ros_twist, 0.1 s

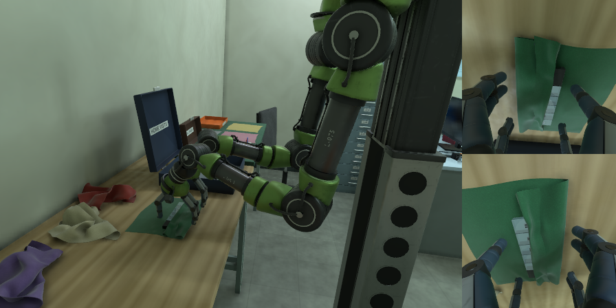R 522 -63 859, -2 11 -99, -100 -1 1, 104, tips 0 -61 146, 12 59 146, -12 60 146. L 519 51 860, -1 -11 -99, 100 0 -1, 102, tips 0 60 146, 12 -59 147, -12 -59 147. Base. Camera 219 847 1356, 15 -94 -31, -98 -18 5

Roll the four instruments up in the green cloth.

right_twist: {linear: {x: -0.003, y: 0.004, z: -0.001}, angular: {x: 0.00, y: 0.00, z: 0.00}}
right_gripper: {position: 0.104}
right_thumb: {thumb_x: 0.000, thumb_y: 0.000, thumb_z: 0.000}
right_index: {index_x: 0.000, index_y: 0.000, index_z: 0.000}
right_middle: {middle_x: 0.000, middle_y: 0.000, middle_z: 0.000}
left_twist: {linear: {x: -0.006, y: -0.004, z: -0.001}, angular: {x: -0.02, y: -0.01, z: 0.00}}
left_gripper: {position: 0.103}
left_thumb: {thumb_x: 0.000, thumb_y: 0.000, thumb_z: 0.000}
left_index: {index_x: 0.000, index_y: 0.000, index_z: 0.000}
left_middle: {middle_x: 0.000, middle_y: 0.000, middle_z: 0.000}
cmd_vel: {linear: {x: 0.000, y: 0.000}, angular: {z: 0.00}}
